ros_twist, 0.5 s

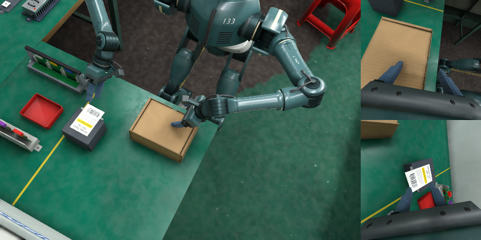R 572 -258 150, 65 0 -76, 76 -2 65, 44. L 460 44 98, 1 -61 -80, -100 0 -1, 90. Base. Camera 979 218 1173, -42 -14 -90, -45 89 7

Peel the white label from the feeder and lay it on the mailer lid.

right_twist: {linear: {x: 0.023, y: 0.008, z: -0.104}, angular: {x: 0.00, y: 0.00, z: -0.02}}
right_gripper: {position: 0.044}
left_twist: {linear: {x: 0.061, y: 0.088, z: 0.100}, angular: {x: 0.14, y: 0.01, z: 0.33}}
left_gripper: {position: 0.031}
cmd_vel: {linear: {x: 0.000, y: 0.000}, angular: {z: 0.000}}
